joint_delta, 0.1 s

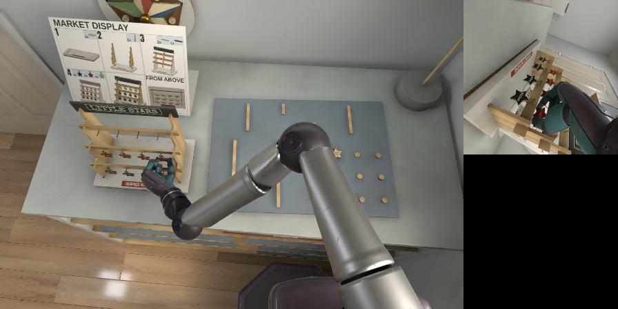R joints -22 97 51 90 -3 -71 -132, 447 492 109, 94 0 -34, 0 100 0, 10, tips 15 29 125, 16 63 126, 7 45 67, -10 42 59, -21 41 53. Torso joints 897. Base. Camera 122 230 988, 38 7 -92, 9 -100 -4

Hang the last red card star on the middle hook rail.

R494502507523507473493506t501495500i500503500m500500500r500500500l500500500 T499 B500500500
